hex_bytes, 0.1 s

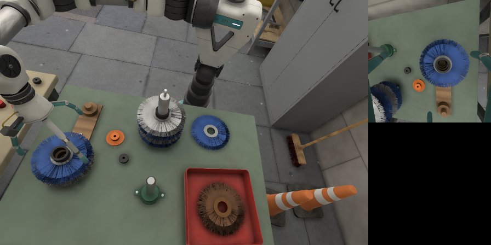R -288 611 262, 18 97 -13, -77 22 60, 175, tips 0 -118 185, 102 59 184, -102 59 184. Base. Camera 782, 15 84 52, 99 -17 0

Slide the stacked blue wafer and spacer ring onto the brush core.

86A8318AE7587FD87B000800800800800800800800800800800800800
